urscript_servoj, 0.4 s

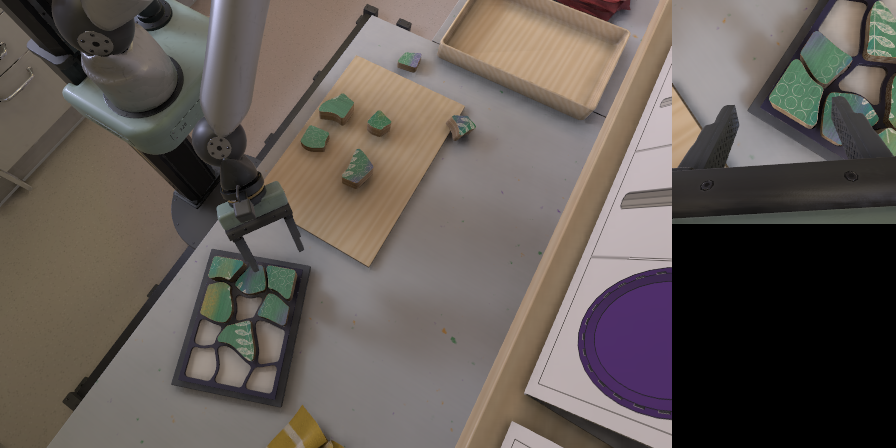R joints -45 51 -67 140 134 33 85, 474 -147 96, 53 -34 -78, -54 -84 0, 76. Torso joints 528. Camera 673 -229 758, -20 26 -94, 85 53 -3
servoj([-0.7855, 0.8818, -1.1720, 2.4437, 2.3438, 0.5841, 1.4814])
rq_move(79)
set_torso([0.528])

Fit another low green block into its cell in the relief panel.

servoj([-1.0470, 0.8060, -1.1552, 2.4868, 2.3412, 0.4638, 1.5423])
